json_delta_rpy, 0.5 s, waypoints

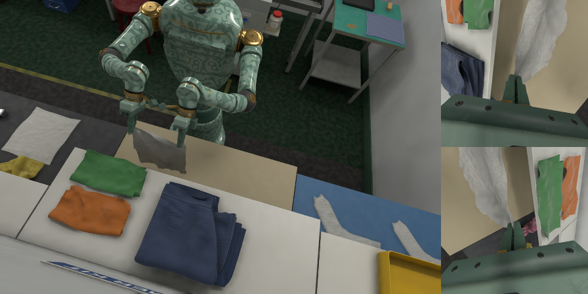R 636 -96 370, 58 0 -82, 82 0 58, 2. L 636 100 369, 57 0 -82, -82 1 -57, 3. Base. Camera 1035 282 1198, -46 -3 -89, -27 96 10

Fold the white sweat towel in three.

{"right": {"position": {"x": 2.5, "y": 2.1, "z": -8.5}, "rotation": {"roll": 0.0, "pitch": 0.5, "yaw": 0.5}}, "left": {"position": {"x": 1.6, "y": 1.2, "z": -8.5}, "rotation": {"roll": 0.0, "pitch": 0.5, "yaw": 0.0}}, "base": {"forward": -0.1, "left": 0.0, "turn_left": 0.0}}
